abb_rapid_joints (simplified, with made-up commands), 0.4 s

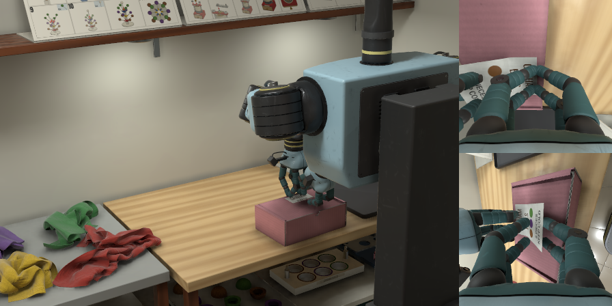R joints 81 23 -123 123 -149 92 116, 399 -107 113, 60 -21 -77, -79 -6 -61, 16, tips 19 -16 131, 19 16 132, -19 16 131, -19 -17 132. L joints 79 -21 -117 37 -77 68 58, 490 -110 89, 0 0 -100, 100 2 0, 0, tips 19 6 129, 19 -4 128, -19 -6 129, -19 4 129. Torso joints 829. Base. Camera -972 952 827, 82 -47 -32, -51 -86 -3
T_ROB_R: MoveAbsJ [81.5,23.5,-123.1,123.2,-149.2,92.3,115.7], v10, fine, tool0;
T_ROB_R: g_MoveTo 15.8;
T_ROB_R: Set_thumb [18.5,-15.7,131.4];
T_ROB_R: Set_index [18.6,16.4,131.8];
T_ROB_R: Set_middle [-18.6,15.6,130.6];
T_ROB_R: Set_ring [-18.6,-17.1,131.6];
T_ROB_L: MoveAbsJ [79.3,-20.8,-117.4,36.5,-76.8,67.8,58.2], v10, fine, tool0;
T_ROB_L: g_MoveTo 0.0;
T_ROB_L: Set_thumb [18.5,6.2,128.6];
T_ROB_L: Set_index [18.6,-3.6,128.5];
T_ROB_L: Set_middle [-18.6,-6.2,129.5];
T_ROB_L: Set_ring [-18.6,3.5,129.0];
Set_torso [828.6];
Set_base [0.0,0.0,0.0];

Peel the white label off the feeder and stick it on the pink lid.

T_ROB_R: MoveAbsJ [83.9,31.4,-121.6,131.2,-143.9,89.2,112.2], v80, fine, tool0;
T_ROB_R: g_MoveTo 38.5;
T_ROB_R: Set_thumb [18.5,-27.7,131.3];
T_ROB_R: Set_index [18.6,28.2,131.2];
T_ROB_R: Set_middle [-18.6,27.9,131.2];
T_ROB_R: Set_ring [-18.6,-27.9,131.6];
T_ROB_L: MoveAbsJ [77.9,-22.1,-117.8,33.3,-76.9,68.1,56.9], v40, fine, tool0;
T_ROB_L: Set_thumb [18.5,0.2,125.9];
T_ROB_L: Set_index [18.6,5.2,122.8];
T_ROB_L: Set_middle [-18.6,6.0,122.7];
T_ROB_L: Set_ring [-18.6,-7.6,122.2];
